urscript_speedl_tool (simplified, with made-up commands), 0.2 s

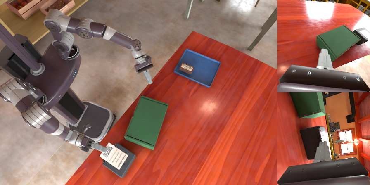R -219 1028 143, 93 14 -34, 12 -99 -8, 0. L 37 945 514, 37 58 -73, -89 0 -45, 0. Base. Camera 1122, -3 90 43, 100 3 0

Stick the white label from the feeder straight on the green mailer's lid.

right: speedl(in_tool([-0.001, 0.035, -0.006, 0.00, 0.00, 0.00]), a=5)
right: rq_move(255)
left: speedl(in_tool([0.000, 0.000, 0.000, 0.00, 0.00, 0.00]), a=5)
left: rq_move(255)
set_base([0.000, 0.000, 0.00])
